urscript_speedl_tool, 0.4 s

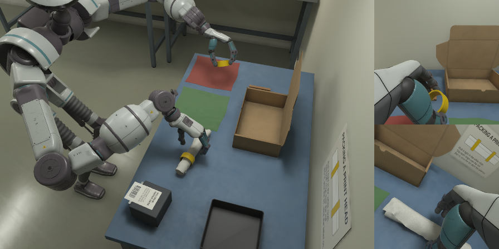R 20 1029 832, 3 100 -2, 90 -3 -44, 71, tips 21 12 153, 29 104 155, 6 104 155. L 171 919 1257, 14 82 -55, -99 16 0, 50, tips 21 -20 153, 30 -91 155, 5 -90 155. Base. Camera 1939, 0 74 68, 100 0 0

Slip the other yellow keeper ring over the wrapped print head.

speedl(in_tool([0.000, -0.001, 0.019, 0.00, 0.00, 0.00]), a=5) # right
rq_move(101) # right
set_thumb([0.000, 0.000, 0.000]) # right
set_index([0.000, 0.000, 0.000]) # right
set_middle([0.000, 0.000, 0.000]) # right
speedl(in_tool([0.055, 0.115, 0.001, 0.23, 0.38, -0.41]), a=5) # left
rq_move(179) # left
set_thumb([0.000, 0.000, 0.000]) # left
set_index([0.000, 0.000, 0.000]) # left
set_middle([0.000, 0.000, 0.000]) # left
set_base([0.000, 0.000, 0.000])
